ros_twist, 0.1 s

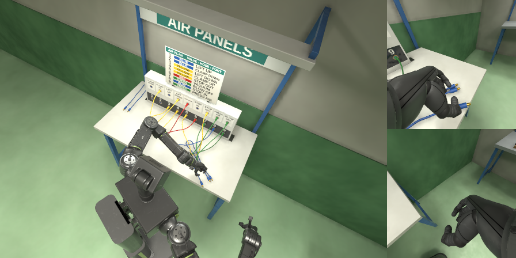R 395 -375 1051, 9 62 -78, 65 -63 -42, 14, tips 14 21 91, 14 58 91, 6 37 63, -8 34 56, -17 33 50. L 449 7 911, -15 -53 -83, -98 18 6, 14, tips 14 -21 90, 14 -58 91, 5 -37 62, -8 -34 56, -18 -33 50. Base. Camera -50 -299 2212, 43 39 -81, 76 -64 10

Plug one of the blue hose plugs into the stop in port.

right_twist: {linear: {x: 0.000, y: 0.000, z: 0.000}, angular: {x: 0.00, y: 0.00, z: 0.00}}
right_gripper: {position: 0.014}
right_thumb: {thumb_x: 0.000, thumb_y: 0.000, thumb_z: 0.000}
right_index: {index_x: 0.000, index_y: 0.000, index_z: 0.000}
right_middle: {middle_x: 0.000, middle_y: 0.000, middle_z: 0.000}
right_ring: {ring_x: 0.000, ring_y: 0.000, ring_z: 0.000}
right_little: {little_x: 0.000, little_y: 0.000, little_z: 0.000}
left_twist: {linear: {x: 0.016, y: 0.008, z: -0.152}, angular: {x: -0.03, y: -0.07, z: -0.29}}
left_gripper: {position: 0.014}
left_thumb: {thumb_x: 0.000, thumb_y: 0.000, thumb_z: 0.000}
left_index: {index_x: 0.000, index_y: 0.000, index_z: 0.000}
left_middle: {middle_x: 0.000, middle_y: 0.000, middle_z: 0.000}
left_ring: {ring_x: 0.000, ring_y: 0.000, ring_z: 0.000}
left_little: {little_x: 0.000, little_y: 0.000, little_z: 0.000}
cmd_vel: {linear: {x: 0.000, y: 0.000}, angular: {z: 0.00}}
